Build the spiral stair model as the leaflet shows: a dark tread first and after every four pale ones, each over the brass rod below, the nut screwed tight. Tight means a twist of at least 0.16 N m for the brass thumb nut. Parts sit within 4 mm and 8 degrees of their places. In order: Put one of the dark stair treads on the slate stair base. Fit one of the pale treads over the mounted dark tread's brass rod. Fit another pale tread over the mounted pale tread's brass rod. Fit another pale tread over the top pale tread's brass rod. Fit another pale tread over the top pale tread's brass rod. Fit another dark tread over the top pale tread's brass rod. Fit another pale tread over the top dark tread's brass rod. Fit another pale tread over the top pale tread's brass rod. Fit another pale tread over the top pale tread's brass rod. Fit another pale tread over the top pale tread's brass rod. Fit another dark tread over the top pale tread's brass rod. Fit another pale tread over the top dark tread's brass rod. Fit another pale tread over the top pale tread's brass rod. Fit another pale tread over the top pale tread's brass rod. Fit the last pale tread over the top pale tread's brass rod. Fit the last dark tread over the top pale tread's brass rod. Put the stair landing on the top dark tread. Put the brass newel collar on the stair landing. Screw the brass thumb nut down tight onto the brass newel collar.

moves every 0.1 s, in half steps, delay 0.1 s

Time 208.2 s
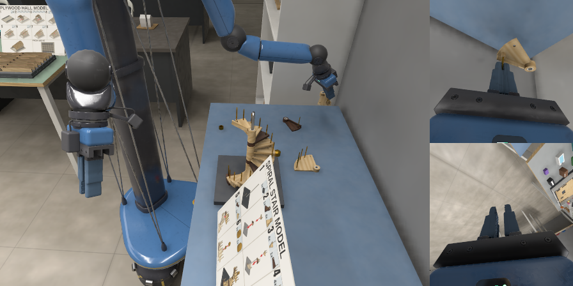C540 R436611343492587451573471438016e414605432 L621664520547587516469500595003e515598518

L477452482500502500500
L459434466500518500500
L441426452500534500500
L431428443500544500500
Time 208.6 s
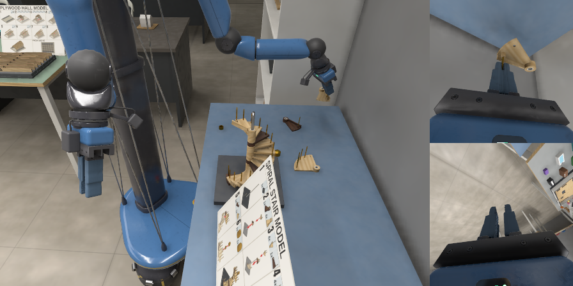C540 R436611343492587451573472438016e414605432 L614653515549587511478500598003e504602518

L428434440500546500500
L426440441500546500500
L420444439499548503500
L418448438499548503500
